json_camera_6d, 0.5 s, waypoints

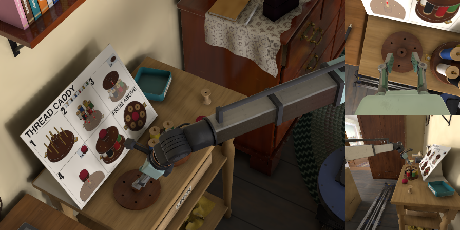R -93 182 1673, -44 45 78, 31 -74 60, 46. Camera 2207, -7 -65 -75
{"arm": {"position": [-0.093, 0.182, 1.673], "rotation": [-0.845, -0.503, -0.180, 0.310, -0.736, 0.602], "gripper": 0.046}}

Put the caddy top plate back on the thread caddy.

{"arm": {"position": [-0.110, 0.208, 1.710], "rotation": [-0.845, -0.502, -0.183, 0.305, -0.735, 0.605], "gripper": 0.046}}
